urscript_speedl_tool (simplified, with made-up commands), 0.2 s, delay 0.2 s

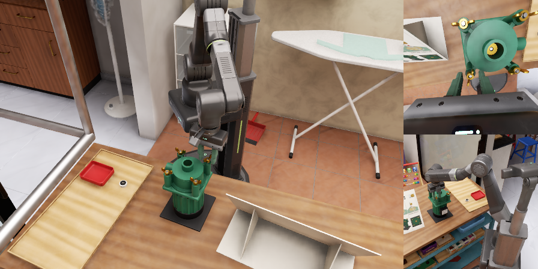R 32 797 758, 0 100 0, -91 0 41, 34. Base. Camera 1037, 1 67 74, 100 -2 0

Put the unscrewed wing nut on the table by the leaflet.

speedl(in_tool([0.000, 0.000, 0.000, 0.00, 0.00, 0.00]), a=5)
rq_move(255)
set_base([0.000, 0.000, 0.00])
